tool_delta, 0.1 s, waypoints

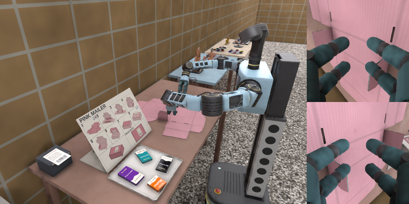R 202 682 1466, -24 70 -68, -22 -72 -66, 19, tips 19 -18 131, 19 18 131, -19 18 131, -19 -18 131. L 122 681 1225, 22 70 68, -22 72 -66, 20, tips 18 18 131, 19 -18 131, -19 -18 131, -19 18 131. Base. Camera 789, -1 46 89, 100 2 0

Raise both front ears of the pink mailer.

R603444486500502500501t500500500i500500500m500500500r500499500 L603556488500501499501t500500499i500500500m500500500r500500500
